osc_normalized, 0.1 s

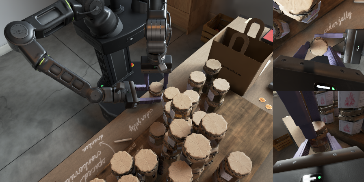R 471 -214 50, 50 81 -29, 85 -53 0, 54. L 471 -213 102, 4 -5 -100, -72 -70 0, 60. Camera 822 -588 752, -48 37 -80, 68 72 -8

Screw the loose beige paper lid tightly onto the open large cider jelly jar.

[0.000, 0.000, 0.000, 0.000, 0.000, 0.000, 0.17, 0.000, 0.000, 0.000, 0.000, 0.000, 0.000, 0.63]
